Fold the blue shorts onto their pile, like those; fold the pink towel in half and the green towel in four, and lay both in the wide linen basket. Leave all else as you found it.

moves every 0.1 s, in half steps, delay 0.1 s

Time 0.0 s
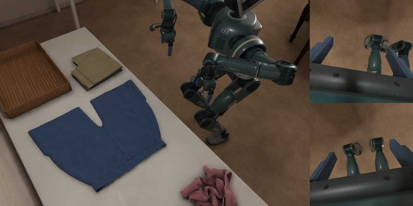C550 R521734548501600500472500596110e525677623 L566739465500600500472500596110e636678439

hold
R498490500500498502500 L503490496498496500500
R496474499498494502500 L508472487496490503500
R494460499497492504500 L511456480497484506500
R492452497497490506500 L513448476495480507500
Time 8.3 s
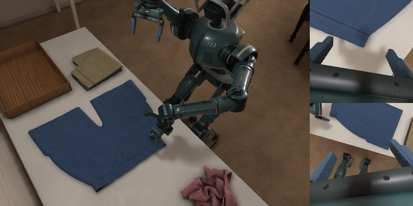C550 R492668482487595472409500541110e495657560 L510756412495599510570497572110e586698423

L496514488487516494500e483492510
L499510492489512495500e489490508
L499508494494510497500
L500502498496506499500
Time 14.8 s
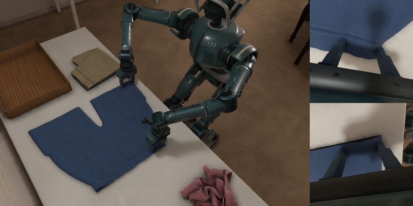C550 R465776514500600500579500561065e469696585 L508774410499600500579501562065e580704425

hold
R498504498500500500496 L500512502500500498497
R498506498500500500490 L500510502500500498490
hold
R500506500502500500497 L502510500
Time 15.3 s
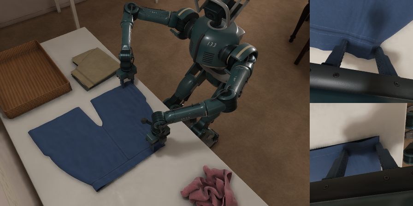C550 R465776514500600499579501561055e469697585 L508774410499600499579501562055e580704425

hold
hold
R500504500500500500495 L502510500502502498492
hold
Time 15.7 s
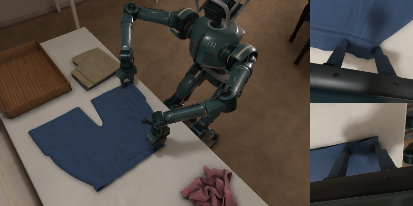C550 R465776514500600500579500561049e469697585 L508774410499600499579501562051e580705425

hold
hold
R500506502500500498492 L504510501502500498493
hold
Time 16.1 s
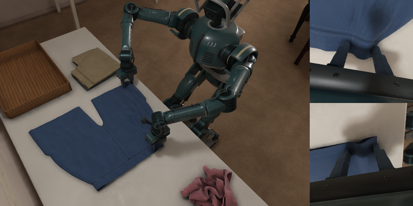C550 R465776514499600500579501561044e469697585 L508774410499600500579501561043e580705425

hold
hold
R498506500500500500493 L502510500500500498493
hold
R500506502502500500500
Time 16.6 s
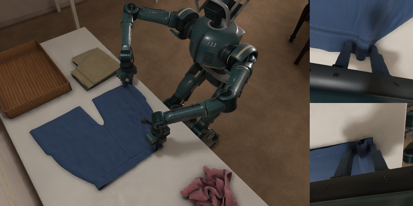C550 R465776514500600499579501562033e469697585 L508774410499600499579501561034e580705425

hold
hold
R498506502500500500493 L504510499502500498492
hold
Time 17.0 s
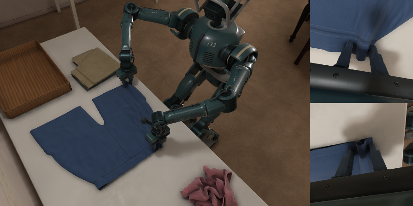C550 R465776514500600500579501562033e469697585 L508774410499600499579501561034e580705425

hold
hold
R498506502502500500492 L504510499500500498493
hold
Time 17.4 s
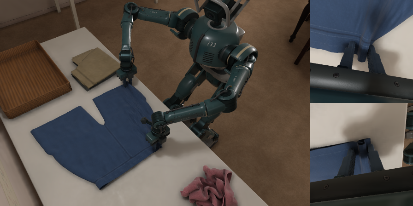C550 R465776514499600499579501562019e469697585 L508774410499600500579501561020e580705425

R500506502
hold
R500506502502500500493 L504510499502500498492
hold
hold
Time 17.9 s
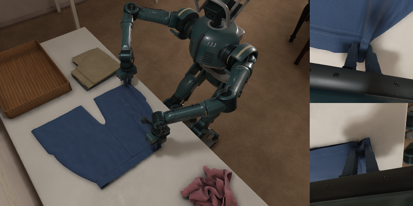C550 R465776514499600499579501562013e469697585 L508774410499600500579501561013e580705425

hold
R498506502502502498493 L504510497500500498494
R498506502502502498493 L504510497500500498494
R501506504502500500500
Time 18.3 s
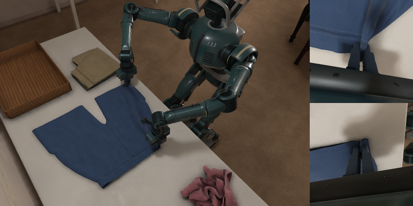C550 R465776513500600499579501561005e469697585 L508774410499600500579501561007e580705425

hold
hold
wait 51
R501496506 L506500501
R503486508 L508490503e504484499
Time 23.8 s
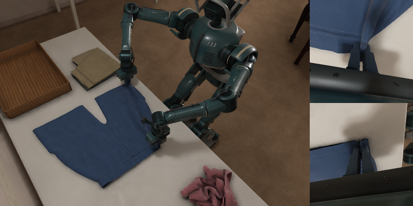C550 R465775514500600499579501562005e469696585 L508774410499600500579501561007e581704425

R505478509 L511482505
R509476509e504484512 L511476505
R512478511e504484512 L513476508
R514484512e504486514 L515482510
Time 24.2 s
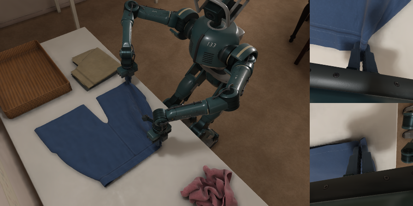C550 R467770515500600500579500562005e470694588 L510770412500600500579500561007e583700424

R519486518 L522484513
R525486521 L526486517
R531486524 L531488522
R532490526 L533490524
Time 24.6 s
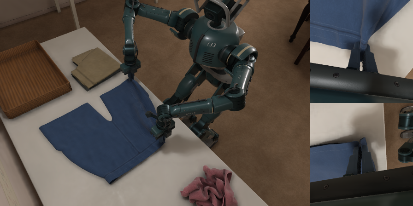C550 R471768519500600500579501562005e471692591 L514767415500600500579500561007e587698422

R532494528 L533492524
R532496528 L533496524
R534496526 L534496526
R534498526 L534498526
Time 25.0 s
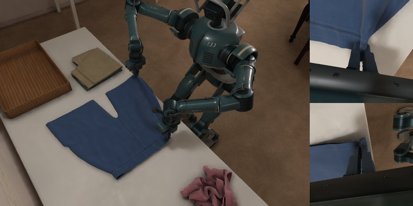C550 R479766525500600500579501562005e472692597 L522766421500600500579500561007e596696420

R532498526 L533498524e527490494
R532498528 L533498524e528488496
R532498526 L533498524
R534500526e506494517 L534498526
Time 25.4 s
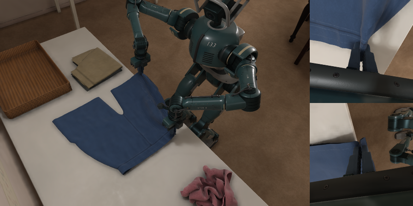C550 R485766530499600499579501562005e473692601 L528766426500600500579500561007e601695419

R532498526 L533498524
R532498526 L531498524
R529500524 L531500522
R529500522 L529500520
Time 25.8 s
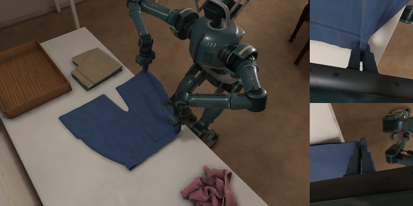C550 R493765535500600500579501562005e474692606 L536765432500600500579500561007e608694418

R527500523 L529500520
R525500523 L527498521
R525500521 L525498519
R523500519 L524500517
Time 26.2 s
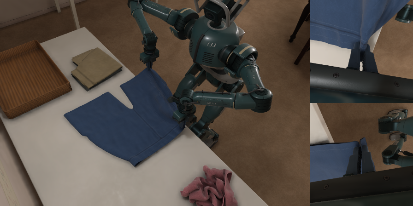C550 R498765539499600500579501562005e475692609 L541765436500600500579500561007e611694417

R520500517 L522500515e516494500
R518500516 L518498514
R511500509 L511498507
hold
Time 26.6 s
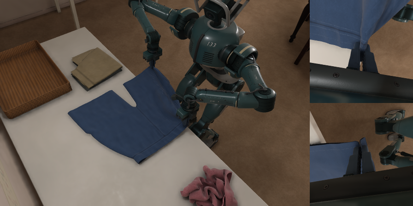C550 R502765543500600500579501562005e476693611 L545765439500600500579500561007e615693417

hold
hold
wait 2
R496486499 L498494498
R491472495 L496488497
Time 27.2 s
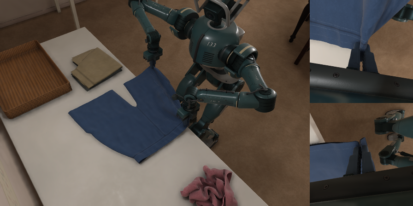C550 R502764543500600500579500562005e476692611 L545765439500600500579500561007e615693417

R489466493 L493484495
R487464492 L493482493
R487462490 L493482493
R484460488 L491482493
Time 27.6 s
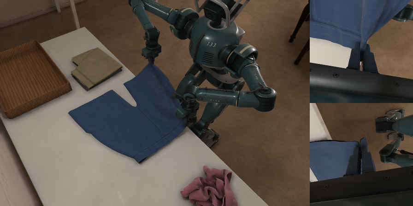C550 R499757541500600500579500562005e477690611 L544761438500600500579500561007e614692417

R482458486e505478495 L491482491
R480458485e505478495 L491480491
R480456485e505478493 L489480491
R478456485 L487480490
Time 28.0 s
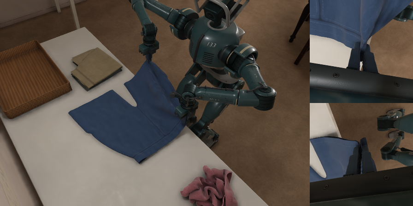C550 R495748537500600500579500562005e478686610 L541757436500600500579500561007e613691418

R475456481 L487480490
R473456479 L486480488
R471454476 L486480488
R466454474 L484480486
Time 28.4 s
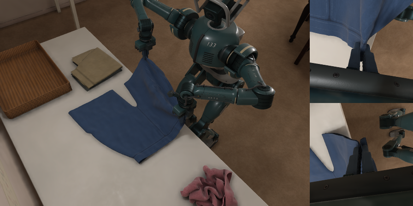C550 R490739534500600500579500562005e478683608 L539754434500600500579500561007e612690418

R464456473 L484480486
R462458473 L482482486e487486506
R462460471 L482484484
R462462469 L482484484
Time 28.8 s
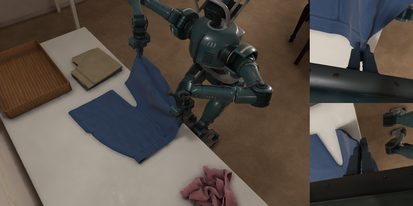C550 R483730528500600500579500562005e478680603 L535750431500600500579500561007e609688419

R459466467e502480467 L482486484
R457468467 L480486485
R455468466 L478486483
R455470466 L480488483
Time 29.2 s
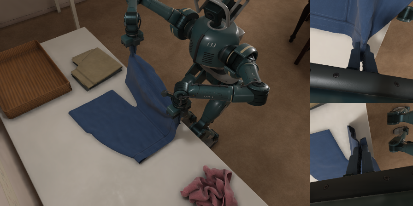C550 R474723521500600500579500562005e478676596 L531746428500600500579500561007e606687420

R453474466 L480492483
R453480466 L480494483
R453488466 L480496483
R455494466 L480498483
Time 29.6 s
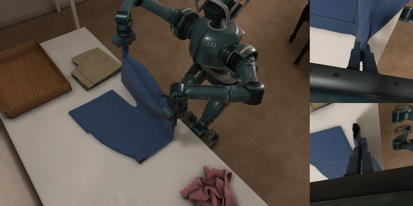C550 R464718513500600500579500562005e477675587 L526745424500600500579500561007e602687421

R457498467 L480500483
R459500467e502498457 L482502484
R460502469e502498457 L482502484
R462502469 L482502486
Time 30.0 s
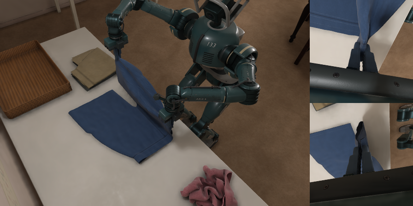C550 R454718505500600500579500562005e477675576 L521745421500600500579500561007e596688422

R462504471 L484504486
R464506473 L486504486
R466508474 L486504488
R467510476 L484504488
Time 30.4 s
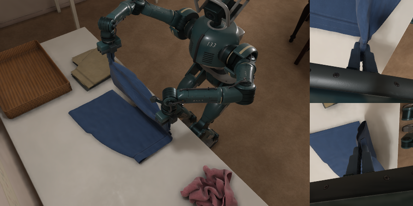C550 R447719499500600500579500562005e478677566 L518746418500600500579500561007e593689422

R469510478 L486506488
R473510481 L488506489
R484506488
hold
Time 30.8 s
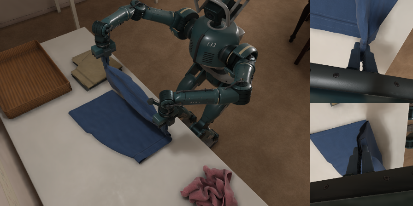C550 R441722495500600500579500562005e479680559 L515747416500600500579500561007e590690423

L500500500
hold
hold
L502500500
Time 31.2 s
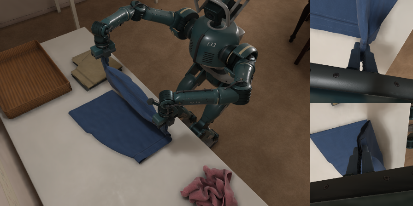C550 R441721495500600500579500562005e479680559 L515747416500600500579500561007e590690423

R500500502
R503500504 L504498501 B502500500
R505498505 L504498503 B503500500
R505498505 L507500505 B504500500
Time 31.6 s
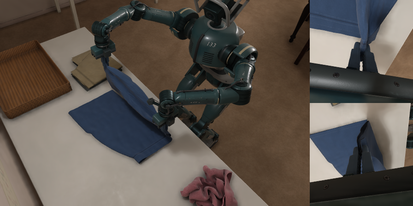C550 R441721495500600500579500562005e478680560 L515746416500600500579500561007e590690423

R507500505 L509500505e510490501 B504500500
R509500507 L509500505 B506500500
R509500509 L509500507 B507500500
R510500511 L511500509 B507500499
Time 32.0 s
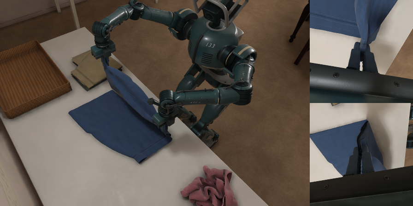C550 R441721495500600500579500562005e475679561 L515747416500600500579500561007e590688421

R513500510 L513500510 B508500499
R514498512 L515500510 B509500500
R514500512 L515500510 B510500500
R516500512 L518500512 B510500500
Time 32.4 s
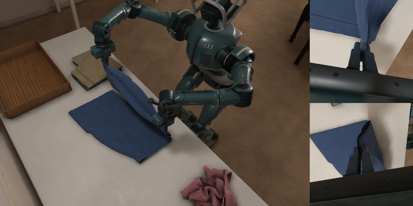C550 R441722495500600500579500562005e473679563 L515747416500600500579500561007e590688419

R518498514 L518498514 B511500500
R518498516 L520500513 B512500500
R518500516 L520500515 B513500500
R520500515 L520500515 B513500500
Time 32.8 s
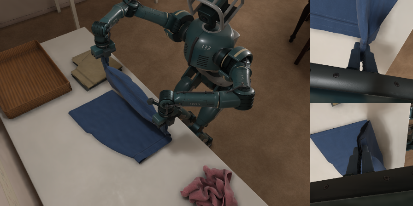C550 R441721495500600500579500562005e467678565 L515747416500600500579500561007e590688414

R520500517e501490526 L522500515 B514500500
R523500519 L522500517 B514500499
R523500519 L522500517 B515500499
R523498519 L525500519 B515500500
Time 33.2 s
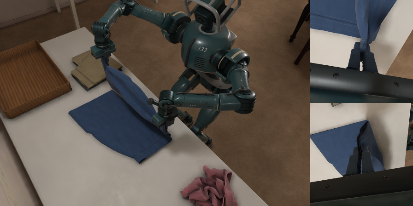C550 R441722496500600500579500561005e463676567 L515747416500600500579500561007e590687409

R525498519 L527500519 B516500500
R527500519 L527500519e522494499 B517500500
R525500521 L525498519e522490501 B517500500
R525500521 L525500521 B517500500
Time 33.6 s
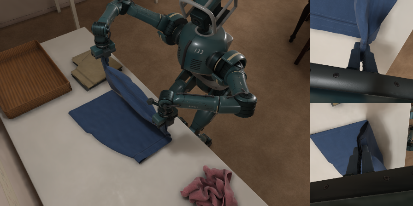C550 R441721495500600500579500561005e459676568 L515747416500600500579500561007e589687405

R525500523 L527500521 B517500499
R527500521 L527500521 B517500499
R527500521 L527498521 B517500500
R527498523 L529498520 B518500500
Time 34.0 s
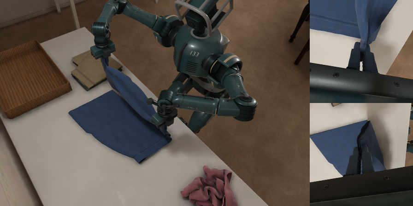C550 R441722495500600500579500561005e452676569 L515747416500600500579500561007e588687399

R527498523 L529500520 B518500500
R527500521 L527502521 B518500500
R527500521e507494523 L527500521 B518500500
R527500523 L529498520 B518500499
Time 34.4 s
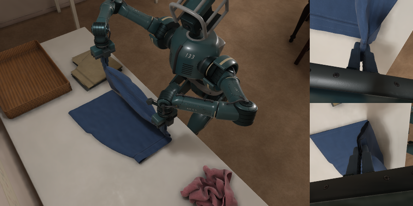C550 R441721495500600500579500561005e448676570 L515747416500600500579500561007e587687396

R525500523 L529500520 B517500499
R527500523 L527500521 B517500500
R527500521 L527500521e518496502 B517500500
R525500521 L527500521e520498501 B517500500
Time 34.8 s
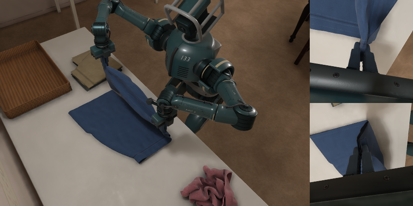C550 R441722495500600500579500561005e442676570 L515747416500600500579500561007e585688390

R525498521 L527500521e520500501 B517500499
R525500521 L527500519e518502502 B516500500
R525500519 L525500519500498500500 B516500500
R522500517 L525500519 B516500500
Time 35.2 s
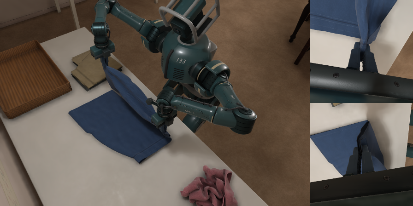C550 R441722495500600500579500561005e437676570 L515747416500600500579500561007e584688386

R522498517 L522500517 B515500499
R522500517 L522500515 B514500499
R523500519 L522498517 B514500500
R520500517 L520500517 B514500500
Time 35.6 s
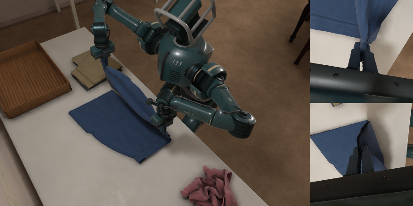C550 R441721495500600500579500561005e434676569 L514747416500600500579500562007e582689383

R518500514 L520500515 B513500500
R518498514 L520500513 B512500500
R518498514 L518500512 B511500500
R516500514 L516500512 B510500500
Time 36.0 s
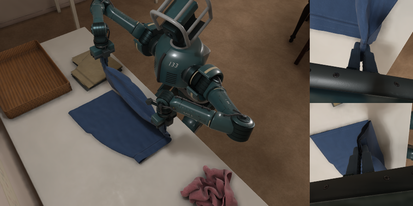C550 R440721495500600500579500561005e430677569 L514747415500600500579500561007e580690379

R514500512 L516498512 B510500500
R514500512 L515500510 B509500500
R513500510 L513500508 B508500499
R511500509e507494507 L511500509 B507500499
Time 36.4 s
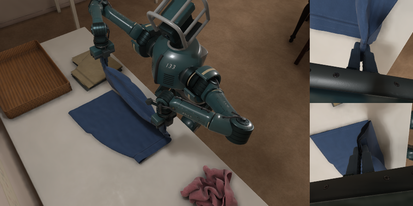C550 R440722495500600500579500561005e428677568 L514747415500600500579500561007e579690378

R509498509 L511500509 B507500500
R509498507 L509500507 B506500500
R507500505 L507500505e504494503 B505500500
R505500505 L507500505 B504500500
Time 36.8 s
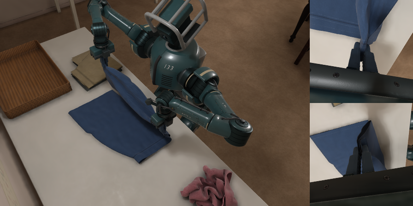C550 R440721495500600500579500561005e426677568 L514747415500600500579500561007e578691376

R504500503 B503500500
R502498502 L502500502
R502498502 L502500502
hold
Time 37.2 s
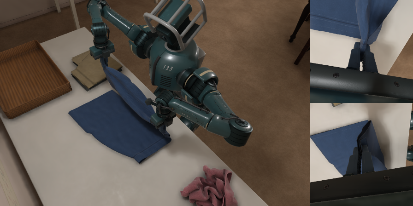C550 R440721495500600500579500561005e426677568 L514747415500600500579500561007e578690376

hold
hold
R500500500 L500500500
hold
